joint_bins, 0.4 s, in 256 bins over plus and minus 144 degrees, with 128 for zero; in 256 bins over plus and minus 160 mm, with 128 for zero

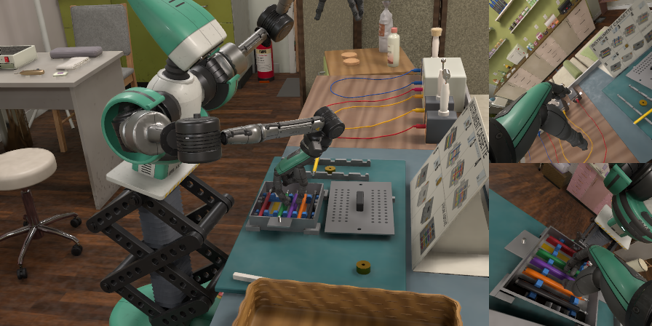R joints 118 34 -106 89 124 -107 -131, 468 -153 46, 7 -5 -100, -99 -12 -6, 13, tips 15 32 125, 24 60 126, 6 60 124, -10 42 58, -22 40 53. L joints 140 56 -68 91 89 -111 35, 480 280 409, 0 0 -100, -100 0 0, 96, tips 15 12 123, 21 -106 124, 4 -106 125, -13 -107 122, -28 -104 102. Torso joints 148. Base. Camera 893 -1366 765, -37 82 -43, 92 38 -8

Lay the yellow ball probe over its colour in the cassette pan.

129 126 130 126 130 126 130 36 128 128 128 128 129 128 128 127 129 128 128 131 128 127 131 128 128 128 128 128 128 128 255 128 128 128 128 128 128 128 128 128 128 128 128 128 128 128 128 128 128 128
